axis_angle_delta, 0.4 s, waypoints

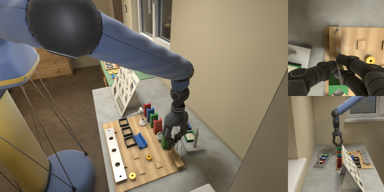R 762 -547 859, -6 -4 -100, -100 6 5, 0, tips 0 -9 176, 15 9 178, -15 5 178. Base. Camera 462 -1011 1471, 27 79 -54, 94 -34 -4

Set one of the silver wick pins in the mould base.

position: 1.5 1.7 7.8; rotation: 0.10 -0.12 -0.99 0.6; thumb: 0.0 0.3 -0.1; index: 0.0 -0.3 -0.1; middle: 0.0 -0.2 0.0
